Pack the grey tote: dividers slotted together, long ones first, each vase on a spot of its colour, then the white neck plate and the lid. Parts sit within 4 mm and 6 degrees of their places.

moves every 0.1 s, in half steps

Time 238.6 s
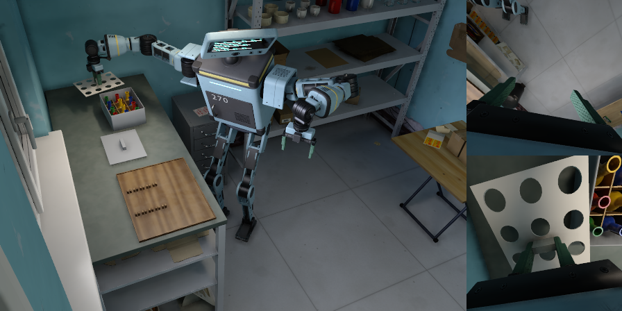C539 R314813783499600502566502425039e389758798 L576782593500600499590500457110e631730647

R538490462500462498500
R536494462500464500500
R538498464500464500500
R538500466502464500500
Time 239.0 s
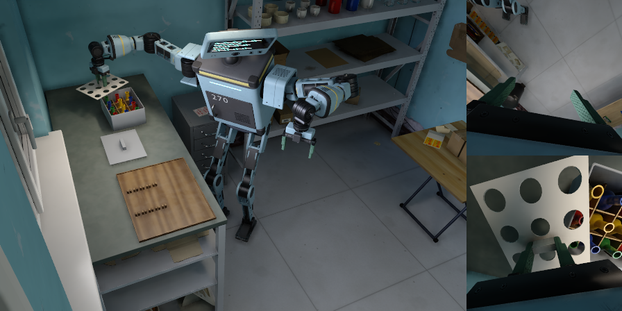C539 R322812775499600503585503447039e393757803 L576782593500600499590500457110e631730647

R536500466502464500500
R536498464500462500500
R536500464500462500500e513506511
R538500464500464500500
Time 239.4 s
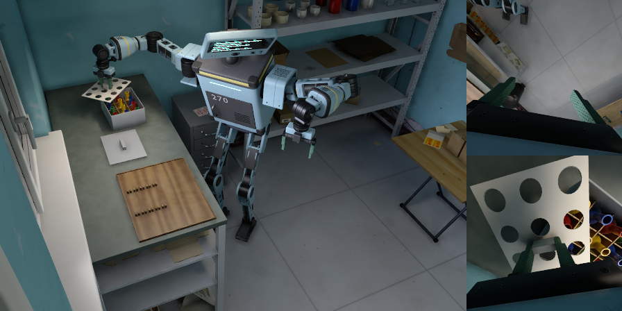C539 R330812767497600503596503473039e396757806 L576782593500600500590500457110e631730647

R538500464500464500500
R536498466502464500500
R536500464502464500500
R536500464500464500500
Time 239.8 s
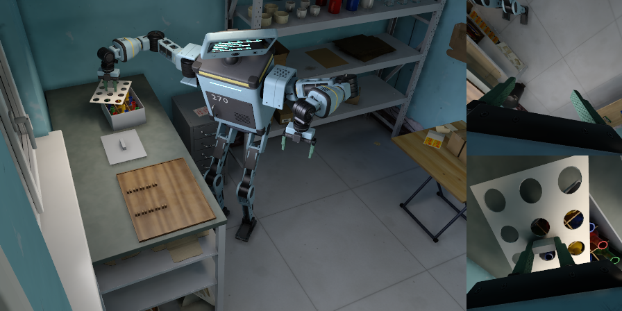C539 R337812760497600504600504496039e398757808 L576782593500600499590500457110e631730647

R536498464500464500500
R538498464500464500500e502504502
R538500464500464500500e502506502
R536502466500464500500e500504500
